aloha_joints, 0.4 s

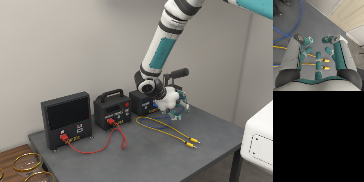R joints 2 63 90 119 -58 77, 578 -201 98, -14 -74 -66, -89 39 -25, 42, tips 0 -29 147, 27 -9 146, 17 24 147, -17 24 147, -28 -9 147. Torso joints 811. Base. Camera 34 603 573, 66 -65 -38, -70 -71 1
[0.029, 1.091, 1.574, 2.069, -1.009, 1.347, 0.27, 0.000, -0.029, 0.147, 0.027, -0.009, 0.146, 0.017, 0.024, 0.147, -0.017, 0.024, 0.147, -0.028, -0.009, 0.147, 0.811, 0.000, 0.000, 0.000]

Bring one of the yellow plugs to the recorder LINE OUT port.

[0.063, 1.153, 1.412, 2.400, -1.170, 1.355, 0.27, 0.000, -0.029, 0.146, 0.028, -0.009, 0.146, 0.017, 0.023, 0.146, -0.017, 0.023, 0.147, -0.028, -0.009, 0.147, 0.811, 0.000, 0.000, 0.000]
